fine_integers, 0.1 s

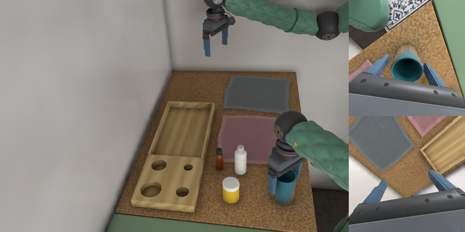R 830 115 243, 0 0 -100, 0 100 0, 110. L 352 468 67, 0 0 -100, 29 96 0, 91. Base. Camera 81 1180 875, 56 -58 -59, -76 -64 -10
83030,11460,24325,2,31400,23,11000,35229,46783,6688,4547,31065,54,9100,0,0,0

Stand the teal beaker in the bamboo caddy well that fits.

83038,11480,24323,2,31399,9,11000,35214,46783,6657,4536,31066,71,5900,0,0,0
